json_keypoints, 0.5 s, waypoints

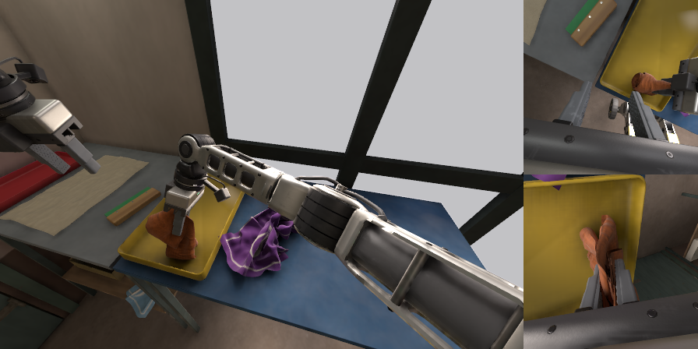R 397 205 88, -32 32 -89, -93 4 35, 13. L 403 350 272, 20 0 -98, 0 -100 0, 50. Base. Head 0 39. Camera 126 0 478, 78 0 -63, 0 -100 0
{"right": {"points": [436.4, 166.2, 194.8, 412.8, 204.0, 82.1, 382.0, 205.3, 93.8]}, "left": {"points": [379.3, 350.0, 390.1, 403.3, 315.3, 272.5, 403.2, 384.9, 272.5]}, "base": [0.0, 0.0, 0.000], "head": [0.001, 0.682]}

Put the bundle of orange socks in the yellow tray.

{"right": {"points": [438.0, 156.7, 167.3, 443.6, 183.7, 49.7, 416.3, 184.9, 51.9]}, "base": [0.0, -0.1, 0.000], "head": [0.000, 0.681]}
